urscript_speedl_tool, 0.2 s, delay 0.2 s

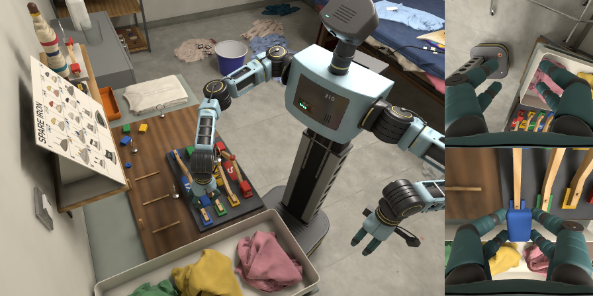R -49 929 574, 0 100 1, 90 -1 44, 27, tips 18 -21 130, 19 22 131, -19 22 131, -19 -22 130. L 427 799 367, 0 100 0, -74 0 -67, 54, tips 18 35 131, 19 -35 131, -19 -34 131, -19 35 131. Base. Camera 1091, 1 75 66, 100 -2 0

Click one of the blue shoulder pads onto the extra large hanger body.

speedl(in_tool([-0.001, 0.004, 0.058, 0.01, 0.00, 0.03]), a=5) # right
rq_move(227) # right
set_thumb([0.000, 0.000, 0.000]) # right
set_index([0.000, 0.000, 0.000]) # right
set_middle([0.000, 0.000, 0.000]) # right
set_ring([0.000, 0.000, 0.000]) # right
speedl(in_tool([-0.002, 0.000, -0.001, 0.00, 0.00, 0.00]), a=5) # left
rq_move(131) # left
set_thumb([0.000, 0.000, 0.000]) # left
set_index([0.000, 0.000, 0.000]) # left
set_middle([0.000, 0.000, 0.000]) # left
set_ring([0.000, 0.000, 0.000]) # left
set_base([0.000, 0.000, 0.00])
